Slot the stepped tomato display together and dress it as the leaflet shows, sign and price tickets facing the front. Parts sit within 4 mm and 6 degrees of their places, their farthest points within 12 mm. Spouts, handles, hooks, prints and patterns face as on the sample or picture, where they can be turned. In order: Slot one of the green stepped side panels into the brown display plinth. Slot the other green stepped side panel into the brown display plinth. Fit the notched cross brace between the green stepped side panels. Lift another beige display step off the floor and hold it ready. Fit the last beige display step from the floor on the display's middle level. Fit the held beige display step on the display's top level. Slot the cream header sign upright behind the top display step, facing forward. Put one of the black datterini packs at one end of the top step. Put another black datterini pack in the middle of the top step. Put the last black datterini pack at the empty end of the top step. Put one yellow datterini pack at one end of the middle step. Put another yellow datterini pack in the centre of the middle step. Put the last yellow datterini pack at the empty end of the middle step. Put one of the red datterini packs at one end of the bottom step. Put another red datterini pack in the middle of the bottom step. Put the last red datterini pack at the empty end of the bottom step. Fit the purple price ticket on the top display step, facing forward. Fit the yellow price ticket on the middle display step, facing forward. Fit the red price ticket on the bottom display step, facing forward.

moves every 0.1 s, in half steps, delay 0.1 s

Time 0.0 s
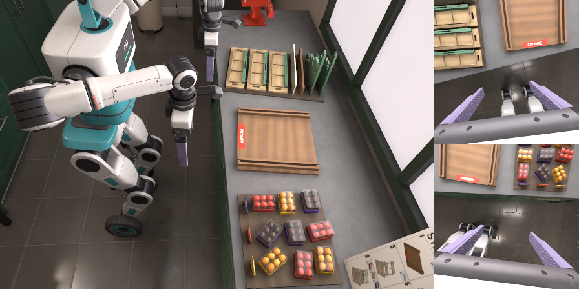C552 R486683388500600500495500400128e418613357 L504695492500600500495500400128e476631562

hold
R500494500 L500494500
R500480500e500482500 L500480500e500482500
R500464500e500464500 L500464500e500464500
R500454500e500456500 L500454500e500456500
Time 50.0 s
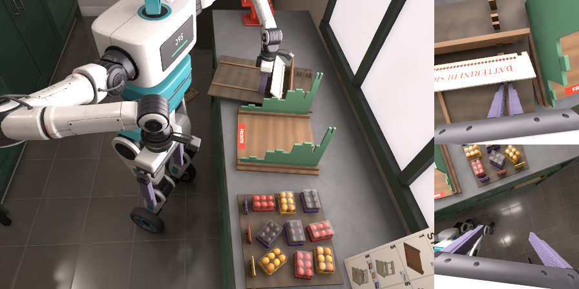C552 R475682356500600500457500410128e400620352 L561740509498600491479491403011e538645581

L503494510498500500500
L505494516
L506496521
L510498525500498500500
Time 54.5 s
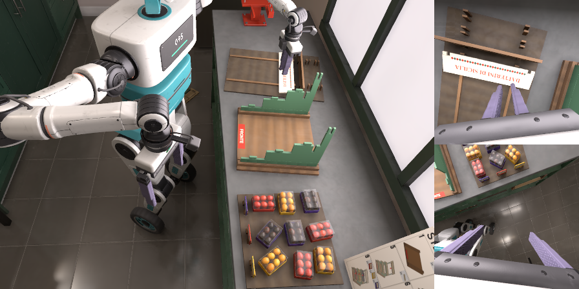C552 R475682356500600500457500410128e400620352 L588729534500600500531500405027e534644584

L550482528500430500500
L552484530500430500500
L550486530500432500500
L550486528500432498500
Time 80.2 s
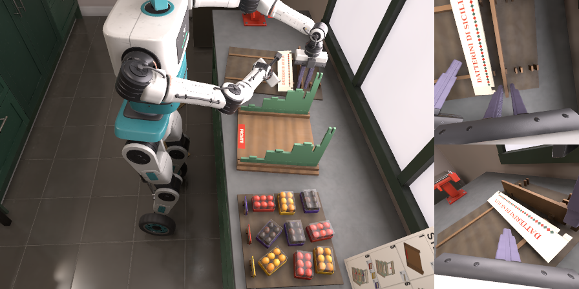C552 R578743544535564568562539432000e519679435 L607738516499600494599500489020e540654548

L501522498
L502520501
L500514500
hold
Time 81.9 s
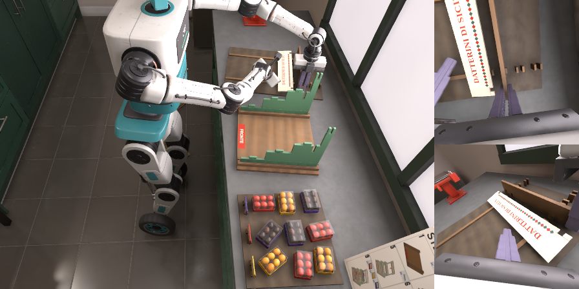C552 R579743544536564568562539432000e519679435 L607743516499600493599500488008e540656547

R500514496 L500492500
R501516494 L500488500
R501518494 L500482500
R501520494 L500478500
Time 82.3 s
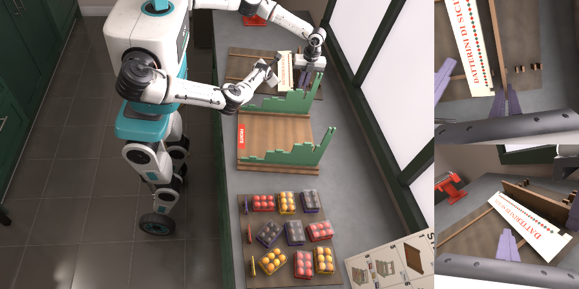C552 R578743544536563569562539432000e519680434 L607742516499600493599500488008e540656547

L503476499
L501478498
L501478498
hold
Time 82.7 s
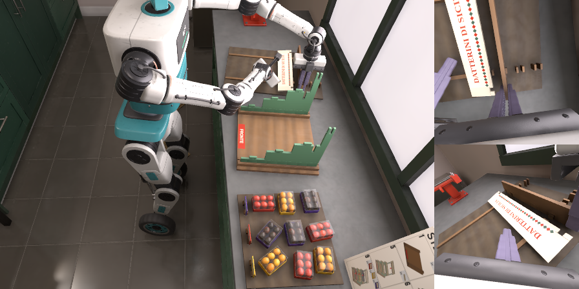C552 R578743544536562569562539433000e519680434 L607742516500600493599499488008e540655549

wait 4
L502478496
L502474496
L502472496
L502472496
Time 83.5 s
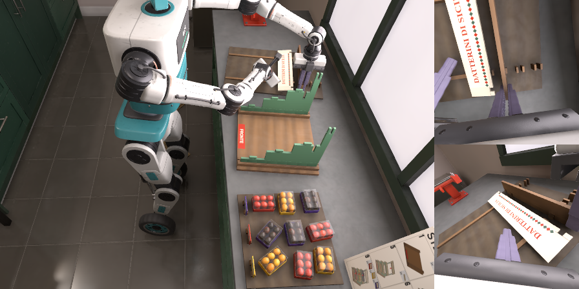C552 R579742544536562570563539433000e519680434 L607741516500600493599499489008e540655549

L502470496
L502470496
L502470496
L502470496
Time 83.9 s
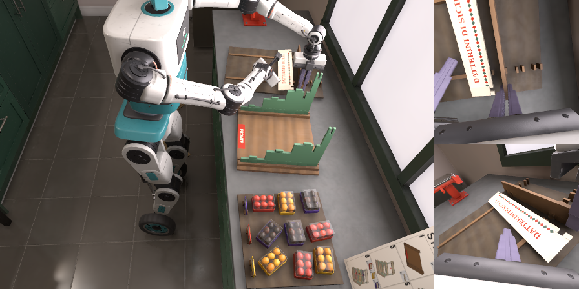C552 R579742544536562570563539433000e519680434 L607740516501600494599499489008e540654550

hold
L500458496
hold
hold
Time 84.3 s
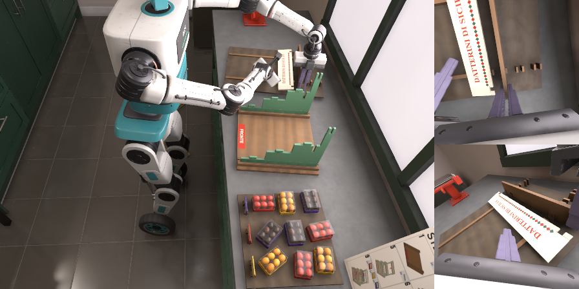C552 R579742544536562570563540433000e519679434 L607738516501600494599498489008e540653550

hold
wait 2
L500480496
L500484496
R500530491 L501488498
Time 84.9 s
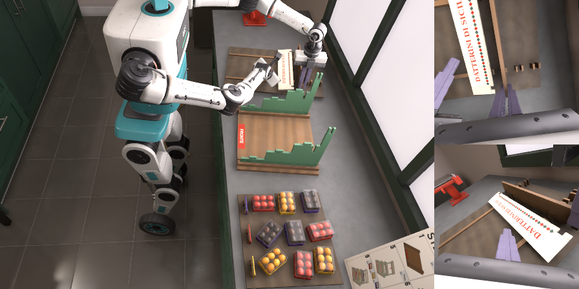C552 R579742544536562570563540433000e519680434 L607738516501600494599499489007e540653550

L501490498
R500524491 L501492498
L501492498
R501518494
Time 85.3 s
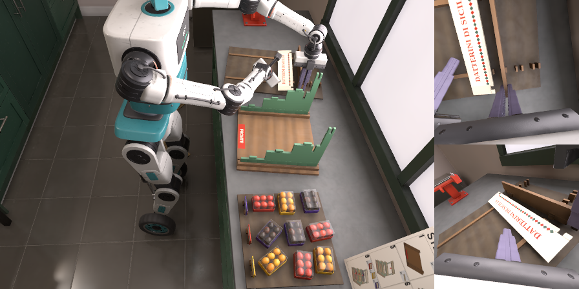C552 R578743544536563569562539432000e519680434 L607739516499600494599500488007e540654548

hold
hold
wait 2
L500488500498500499500
L500488500497500497500
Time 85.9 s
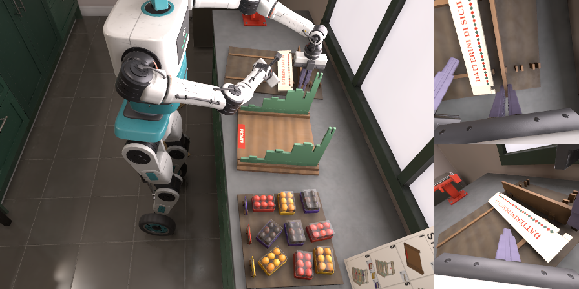C552 R579743544536563569562539432000e519680435 L607739516499600494599500488007e540654549

L500488500498500495500
L500490500497500492500
L500490500497500492500
L500492500497500492500
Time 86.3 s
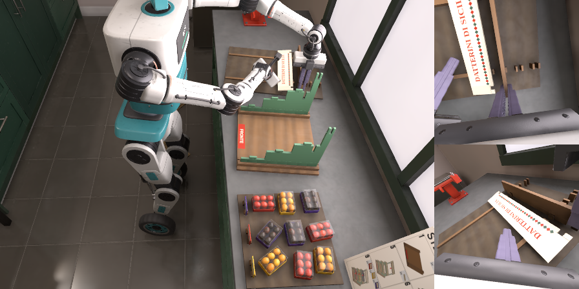C552 R578743544535563569562539432000e519680434 L607739516502600494599498488007e540653552

L503492499498500490500
hold
hold
L504494500497500492500
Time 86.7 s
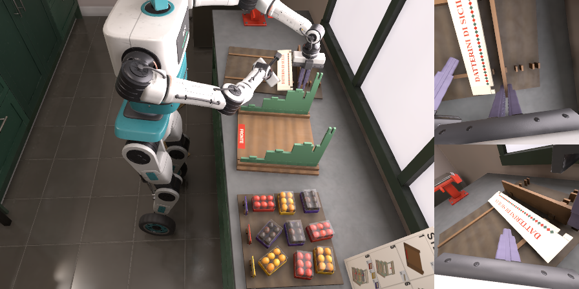C552 R578742544535563569562540433000e519680434 L607739516503600494599497488008e539653553

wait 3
L504494500498500495500
L506494501498500499500
L506492501499498502500
L506492501499498506500
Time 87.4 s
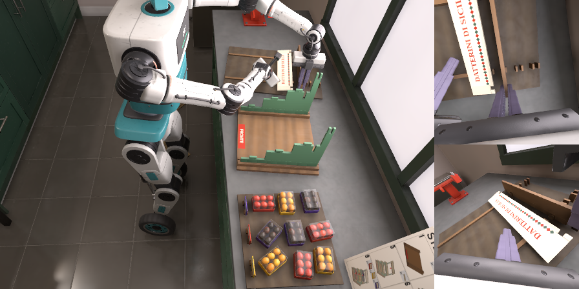C552 R578743544535563569562539433000e519680435 L607739516501600494599498488007e540654550

L507490499500500509500
L503488499501500512500
L498488499501502512500
L493490501501502512500
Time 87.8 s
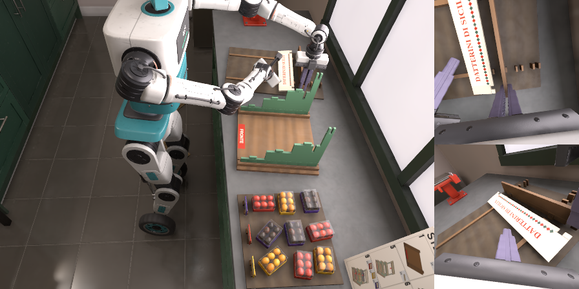C552 R580743543536563569562538432000e519680435 L609739516497600493599502489008e541656542

hold
hold
L488488501
hold
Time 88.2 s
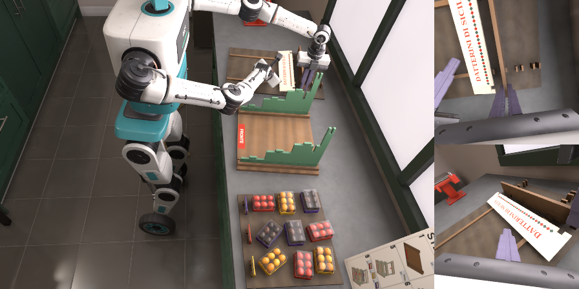C552 R580743543537563569562538432000e519680435 L609739516496600493599503490008e541657539

hold
L488488501502502505500
R489514500
R489512500 L488488503501504503500
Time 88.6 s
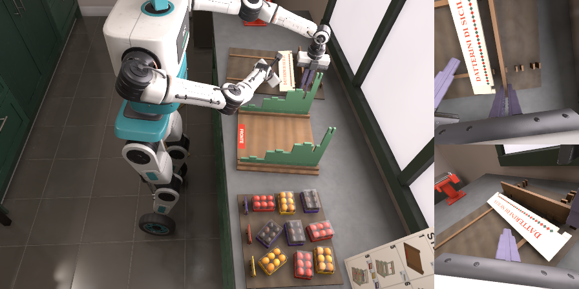C552 R580743543537563569562538432000e519680435 L609740516497600493599502490008e541656542

R489510500 L488490501500502500500
R492508499 L490492502500502500500
R495506498 L495494502501502498500
L497494501
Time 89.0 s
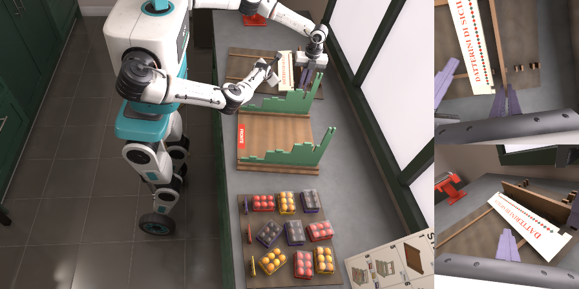C552 R579743544536563568562538432000e519679434 L608739516499600493599500489007e540654548

R499506497
R499506497
hold
hold
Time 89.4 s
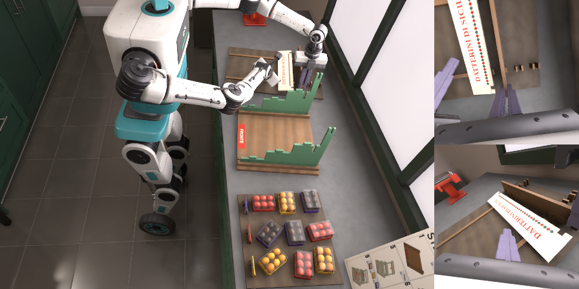C552 R579743544536564568562539432000e519679435 L608739516499600493599500489007e540654548

R499500497
R499494497
R499482497 L499496502
R499468497
R496460494e515476480
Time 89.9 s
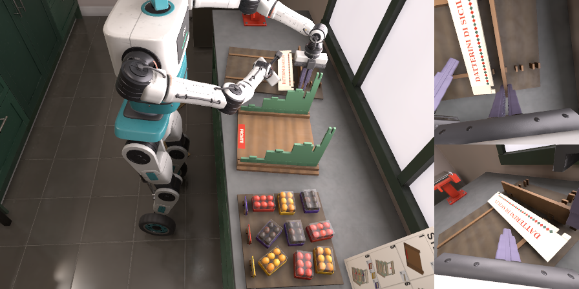C552 R579740543535564568562538431000e520677433 L607739516499600492599500488007e540654549

R493454486500500500540e517472470 L499498502
R486452472500500500540 L498498504
R478448460500500500540 L497498507
R472448449500500500540 L495498515
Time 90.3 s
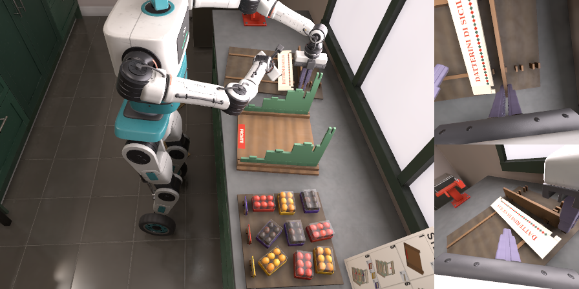C552 R576730539536564568562538431010e524672423 L607739517499600493599500488007e540654549

R468446443500498500540 L495498522
R467446440500498500540 L492498529
R469446441500500500540e502468426 L489502530
R471452446500500500540e499472438 L487508534
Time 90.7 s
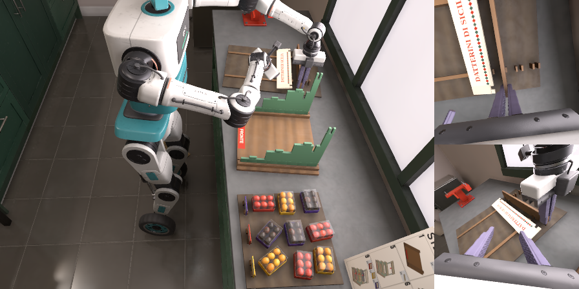C552 R570718526536564568562538431091e525667406 L606739522499600493599500488007e539653555

R476462455499498502527e496480450 L488504532
R483474469e496484465 L489502535e492492534
R490484483e498488480 L489502535e492492529
R496492494500500500500 L491502531e490498528
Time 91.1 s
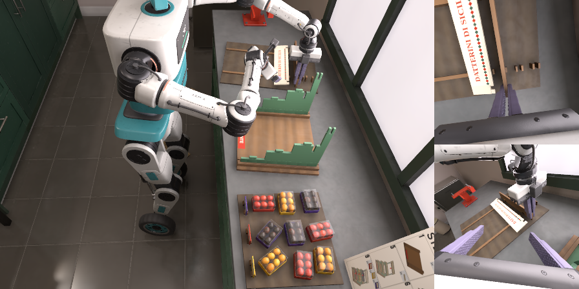C552 R565710517535564568562538431128e524663398 L604740529499600494599500488007e537652562

L491502525e492500523
L495502515e494498515
L498502510e497498507
L498502504e498500504
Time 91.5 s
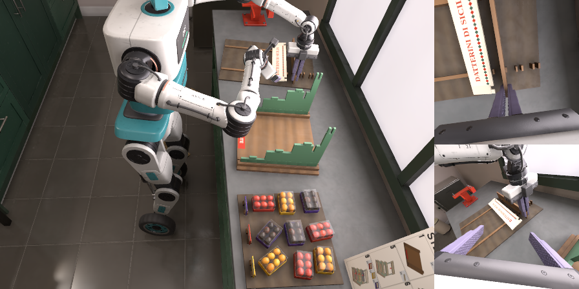C552 R565709516536564568562538431128e524663398 L602740534499600494599500488007e536651565

Le499500502
hold
hold
L499506502498500499513
hold
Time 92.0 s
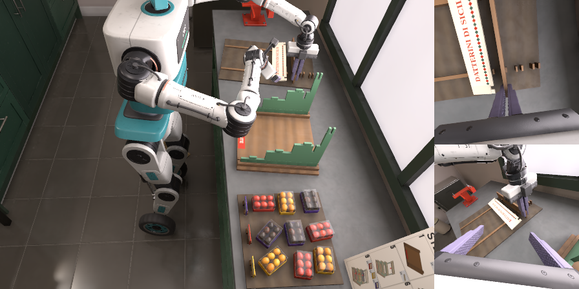C552 R565710516536564568562538431128e524663398 L602740534500600494599500488007e536651565

hold
hold
R498500499
hold
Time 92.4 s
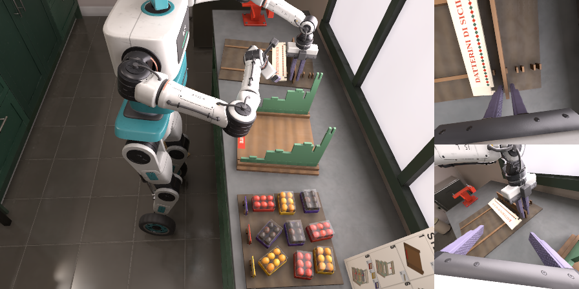C552 R565710517535564568562538431128e524663398 L602741534500600493599500488020e536652566

hold
hold
L500484500
L500468500500500500480
L499452506
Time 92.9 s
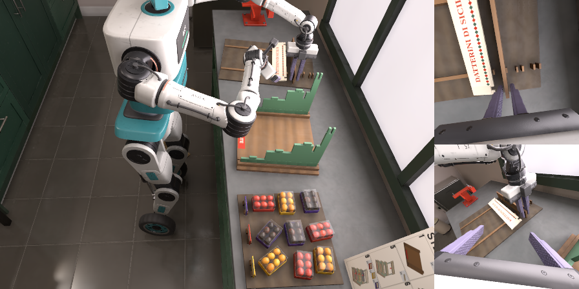C552 R565710516535564568562538431128e524663398 L602738534500600493599499488020e535650567

L498446519502500501500
L498456545504500500500
L497476571506500501500
L497492588508500501500
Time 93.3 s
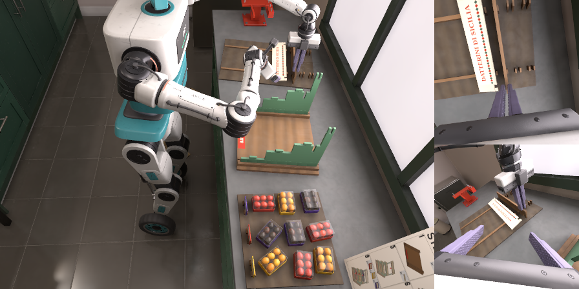C552 R565710516536564568562538431128e524663397 L602728541500600495599499488000e533645572

L499498593509500500500
L500504590
L501510583
L500514565
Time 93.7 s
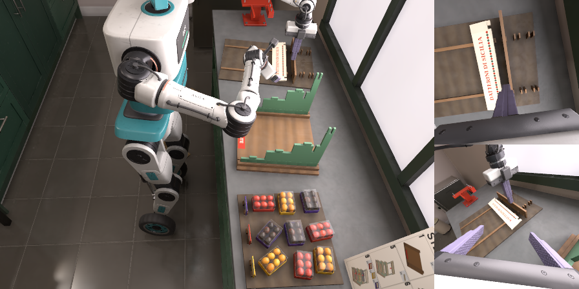C552 R565710516536564568562538431128e524663397 L601728561500600500599500488000e529646578

L500518544
L501530522
L502542505
L500548500
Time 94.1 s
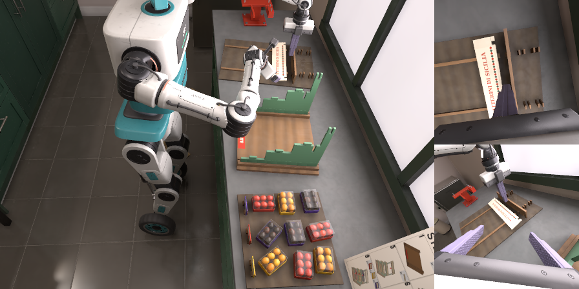C552 R565710516536564568562538431128e524663397 L602734569500600499599500488000e529650578

L496546500
L489534500
L482518501e491498516
L479508504e486490522
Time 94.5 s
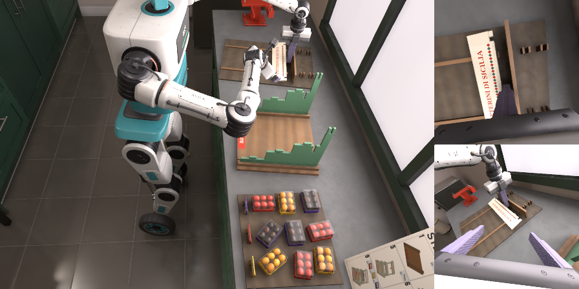C552 R565710516536564568562538431128e524663398 L600743569500600500599500488000e528652579

L477506503e486490522
L475508502
L475508502
L474508504
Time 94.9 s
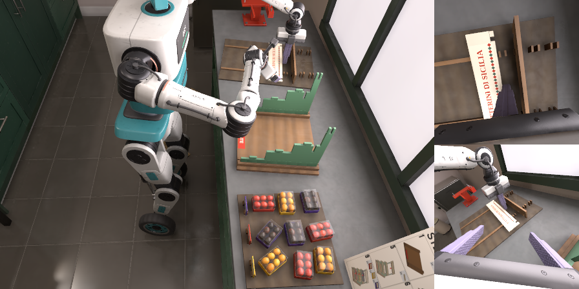C552 R565710516535564568562538431128e524663398 L595744570500600500599500488000e525651585

L472506503
L470502504
L472498503
L484490502
